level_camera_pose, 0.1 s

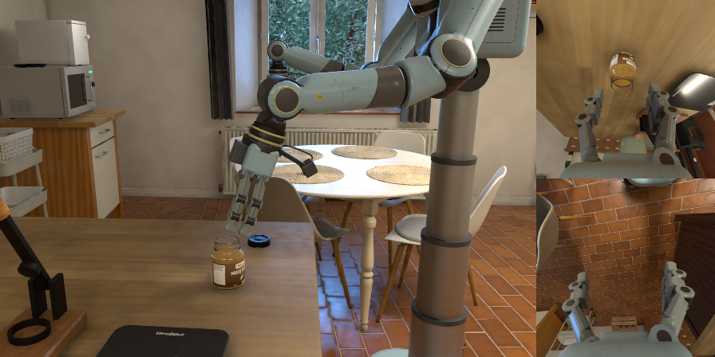R 33 232 1640, 0 100 0, -9 0 -100, 104. L -58 291 809, -34 94 -6, 15 -1 -99, 68. Camera 412, 0 25 97, 100 0 0
R508558660500600500491500400104 L486573452466594494515499401068

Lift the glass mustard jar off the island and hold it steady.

hold
